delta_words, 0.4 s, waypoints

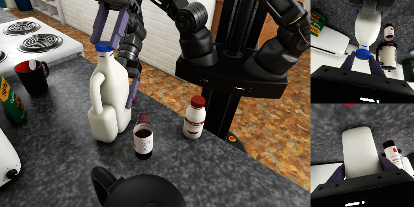R -126 423 504, -22 57 -79, 96 0 -27, 90. L -126 222 501, -29 70 -65, 91 0 -41, 45. Camera 512, 1 65 76, 100 -2 0

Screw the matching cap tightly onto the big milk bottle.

R right 0 tipaway 0 close 2 L left 1 down 7 near 1 tipaway 5 cw 2 tipright 2 close 8
